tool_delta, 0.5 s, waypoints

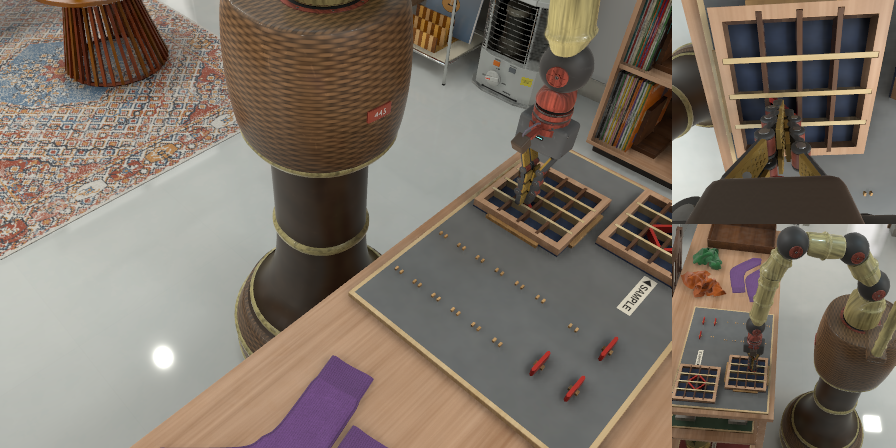R 364 794 859, 0 100 0, 69 0 -72, 0. Base. Camera 843, 0 71 70, 100 0 0

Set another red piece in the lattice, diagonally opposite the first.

R451538472500500500522 B500500500
